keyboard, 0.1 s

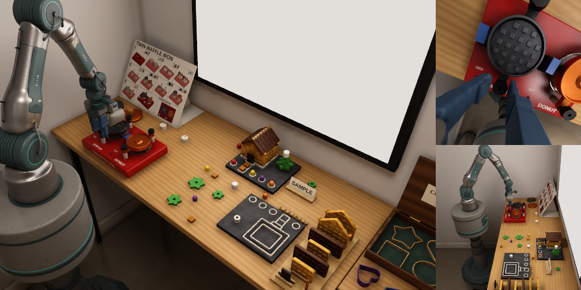R -470 1037 1347, 0 100 -1, 82 0 -57, 33. Base. Camera 1139, 0 63 77, 100 0 0

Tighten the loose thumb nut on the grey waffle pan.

> a1 f1 x22
